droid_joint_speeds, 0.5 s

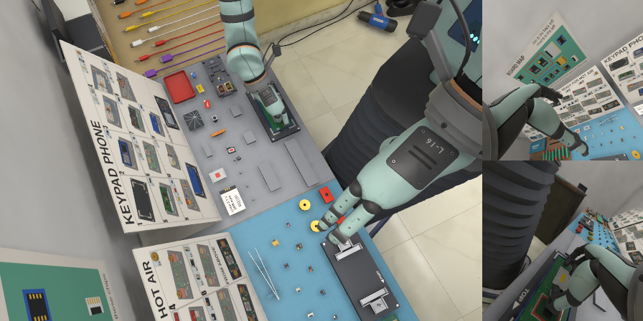R joints 70 78 -126 111 -15 21 67, 261 -282 17, -24 9 -97, 33 94 1, 27, tips 13 12 91, 14 65 92, 5 37 57. L joints 126 38 -87 90 120 -95 108, 471 -29 463, 0 0 -100, -100 0 0, 81, tips 13 10 103, 18 -89 104, 3 -90 105. Torso joints 354. Base. Camera 614 -52 799, -23 -25 -94, -71 70 -1

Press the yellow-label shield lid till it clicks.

[0.10, 0.02, -0.05, -0.01, -0.03, 0.07, 0.04, 0.67, 0.001, 0.004, 0.000, -0.001, 0.002, -0.001, 0.000, -0.002, 0.008, 0.00, 0.00, 0.00, 0.00, 0.00, 0.00, 0.00, 0.00, 0.000, 0.000, 0.000, 0.000, 0.000, 0.000, 0.000, 0.000, 0.000, 0.000, 0.000, 0.000, 0.000]
